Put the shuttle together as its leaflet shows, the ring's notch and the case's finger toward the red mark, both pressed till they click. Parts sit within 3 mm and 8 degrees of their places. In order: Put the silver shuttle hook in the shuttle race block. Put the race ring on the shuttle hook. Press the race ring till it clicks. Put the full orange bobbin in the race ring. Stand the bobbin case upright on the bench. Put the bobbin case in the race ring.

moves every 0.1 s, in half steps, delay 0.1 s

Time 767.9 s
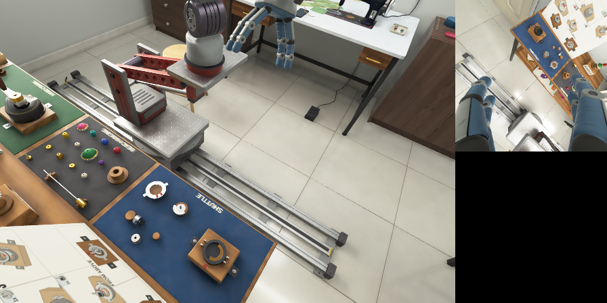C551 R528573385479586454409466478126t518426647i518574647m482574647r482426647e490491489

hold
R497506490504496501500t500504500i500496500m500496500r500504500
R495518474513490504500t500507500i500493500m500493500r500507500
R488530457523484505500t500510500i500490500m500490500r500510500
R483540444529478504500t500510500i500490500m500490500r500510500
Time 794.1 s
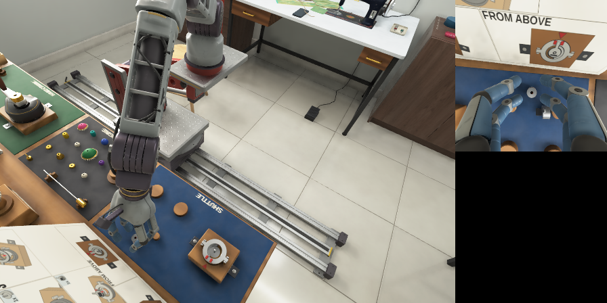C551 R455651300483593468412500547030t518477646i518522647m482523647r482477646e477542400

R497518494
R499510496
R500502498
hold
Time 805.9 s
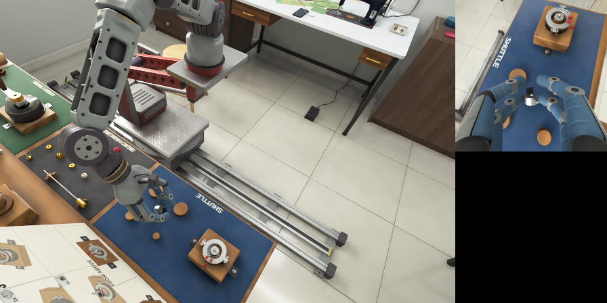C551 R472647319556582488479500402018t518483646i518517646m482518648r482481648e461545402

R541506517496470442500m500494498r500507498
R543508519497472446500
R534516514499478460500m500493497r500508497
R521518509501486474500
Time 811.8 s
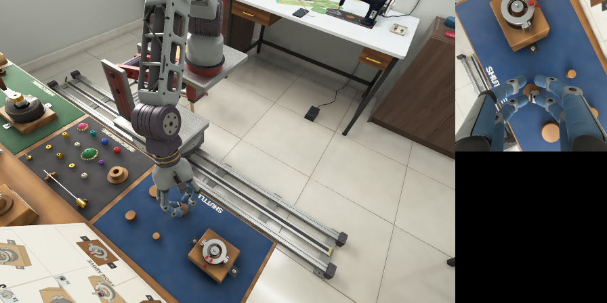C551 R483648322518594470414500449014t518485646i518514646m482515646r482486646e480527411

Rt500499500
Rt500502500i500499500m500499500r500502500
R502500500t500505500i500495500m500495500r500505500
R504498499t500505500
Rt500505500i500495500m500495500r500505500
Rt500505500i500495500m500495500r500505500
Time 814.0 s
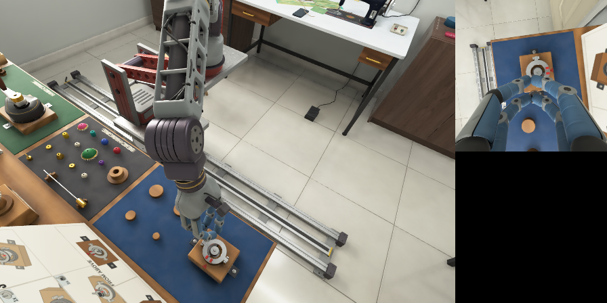C551 R504634300526594478436500423000t518494646i518507646m482509647r482493647e488539401

R530512466498490498500
R517516480498494500500
R509512491
hold
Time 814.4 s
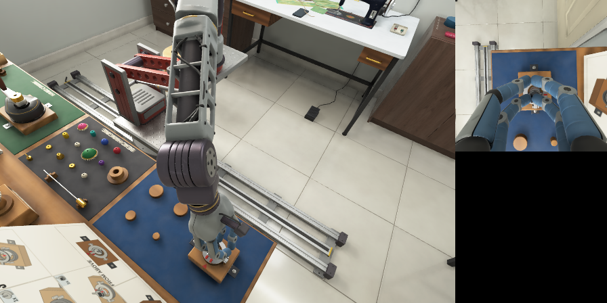C551 R510636293528594480443500418000t518494646i518507646m482509647r482493647e491550395

hold
Rt500503499i500496499
hold
hold
Ri500496498
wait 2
R500500500498500500500t500502499
R500502502494500501500i500497499
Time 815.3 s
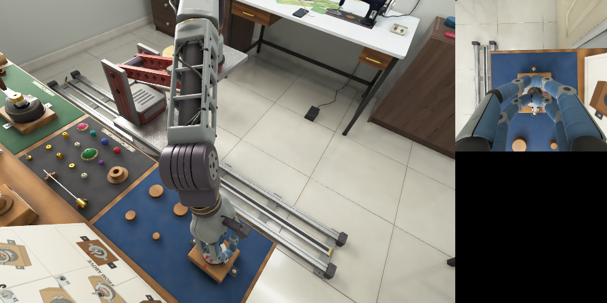C551 R511637292528594480443500418000t518494646i518507646m482509647r482493647e491550395

R500504502492500501500
R500508502
R500508500
R500508500
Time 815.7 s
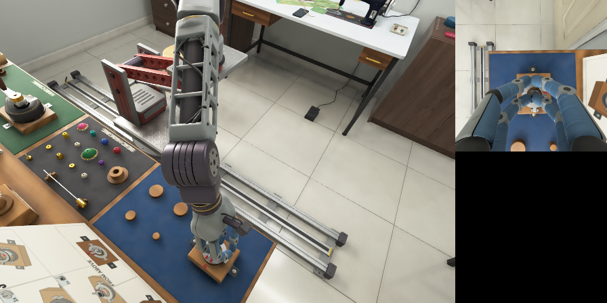C551 R511638293528593476443496418000t518494646i518507646m482509647r482493647e491548396

R500508500
R500510500
R500510500
R500508500t500503499i500496498
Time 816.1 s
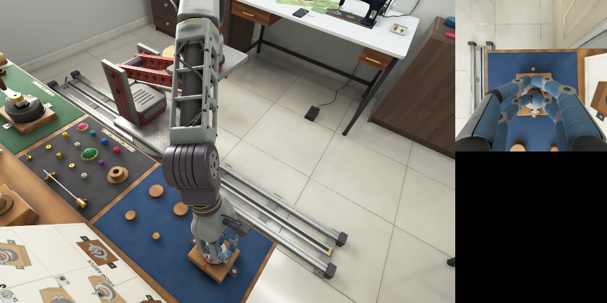C551 R511640293528593476443496418000t518494646i518507646m482509647r482493647e491549396

R500508500
R500510500
hold
Rt500502499i500497499
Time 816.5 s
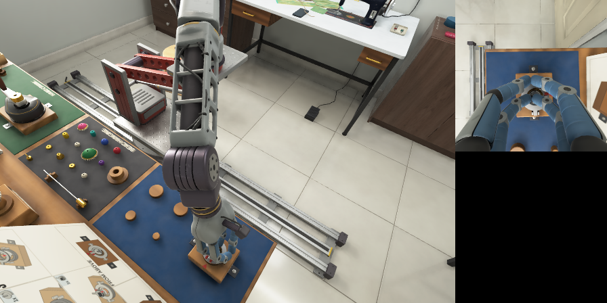C551 R511642292528593476443496418000t518494646i518507646m482509647r482493647e491549395

R500500500
hold
hold
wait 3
R500498498504500497500i500497499m500496498r500503498
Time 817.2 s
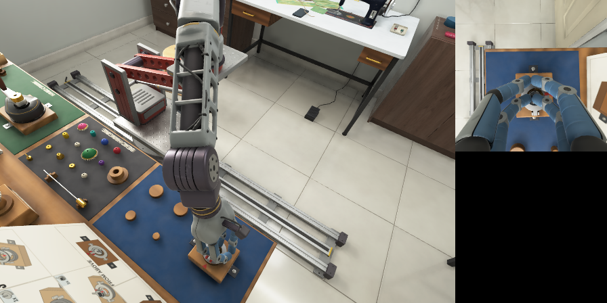C551 R511642292528593476443496418000t518494646i518507646m482509647r482493646e491550395

R498498498505502495500t500498500i500501500m500500499r500499499
R496500497505502495500t500493500i500506500m500504500r500495500
Rt500492500i500508500m500506500r500493500
R500502498m500506501
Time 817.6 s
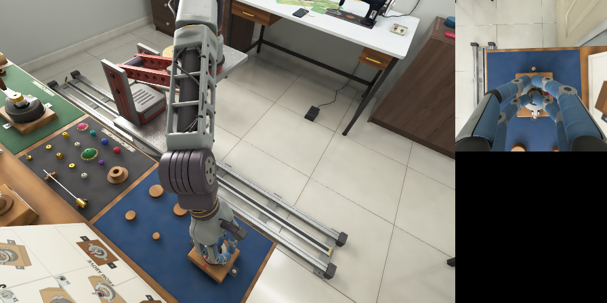C551 R510641292530593479443500418001t518491646i518508646m482510646r482491646e491551394

R500502500
R500506500m500502500
R500508502
R500512502
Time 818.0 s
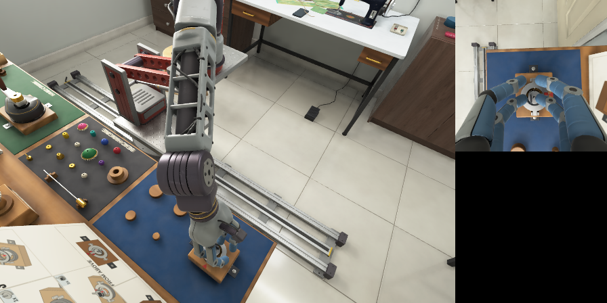C551 R510642292530593479442500418014t518485646i518515646m482515647r482485646e490552394

R503516504
R503520504
R503522506
R503524506m500499502
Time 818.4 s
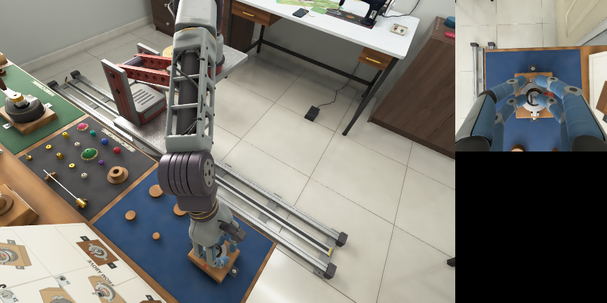C551 R510643292530593478442499418014t518485646i518515646m482515645r482485646e491552394

R503526506
hold
Rm500500503
hold
Rm500500503
R503526508504500497500m500500504
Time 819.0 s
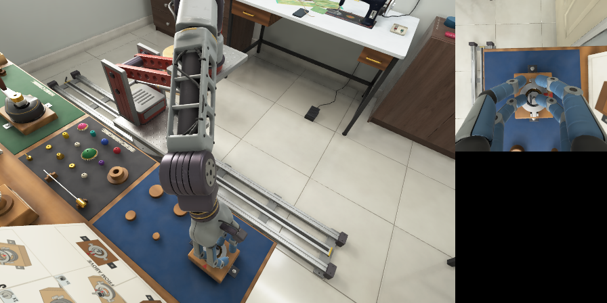C551 R510643292529593478443498418014t518485646i518515646m482515645r482485646e491552394

hold
R503522506t500497500i500503500m500504504r500497500
R503496504502500498500t500493500i500506500m500509503r500494500
R500464500500500498500t500491500i500509500m500514503r500491500
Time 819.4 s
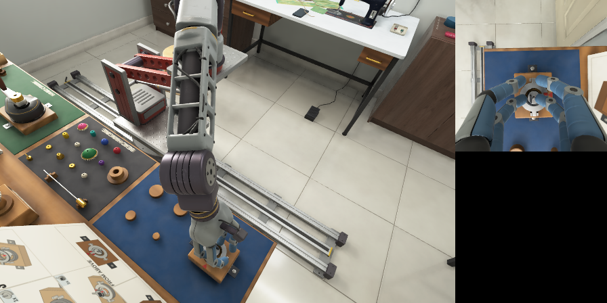C551 R510642292529593478443498418016t518484646i518516646m482515646r482484646e491552394

R496434501t500489500i500511500m500519502r500489500
R490418503t500489500i500512500m500513499r500488500
R485420510t500489500i500512500m500509497r500488500
R481424513t500492500i500509500m500505498
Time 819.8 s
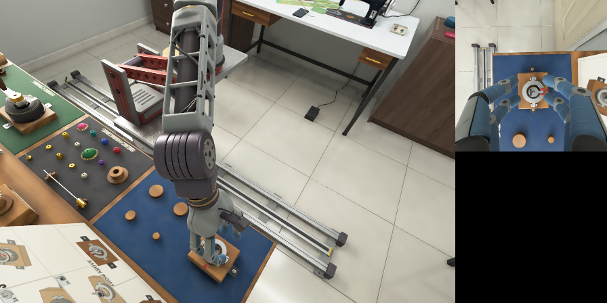C551 R509630293529593477443498418042t518471646i518528646m482532648r482471646e490546397

R481438513m500503499r500495500
R487454510
R493476505
hold
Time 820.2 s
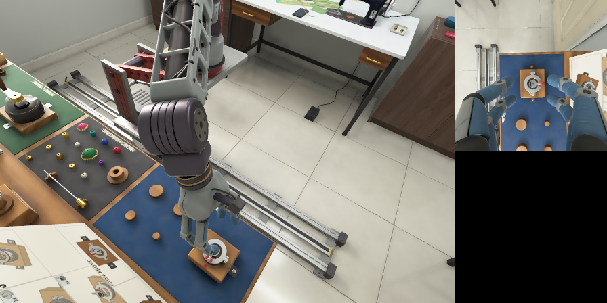C551 R506618295529593477443498418055t518465646i518535646m482535647r482465646e489540401

R500500500
hold
hold
hold
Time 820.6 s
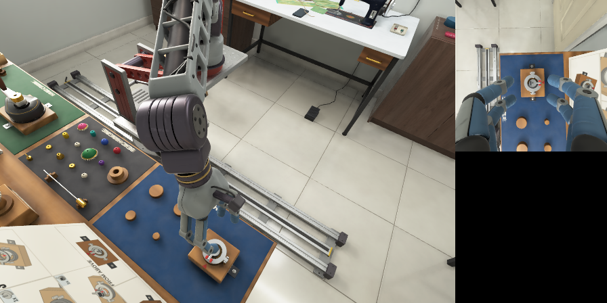C551 R506618295529593477443498418055t518464646i518535646m482536647r482465646e488539401

hold
hold
hold
hold
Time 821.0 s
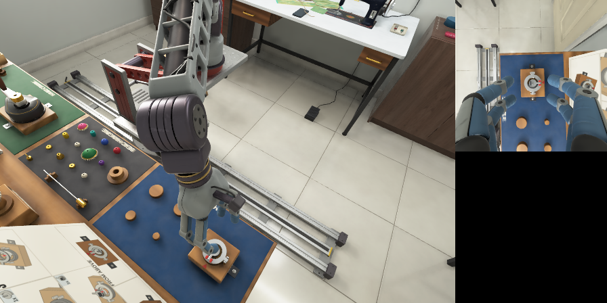C551 R506618295529593477443498418055t518464646i518535646m482536647r482465646e488539401

done
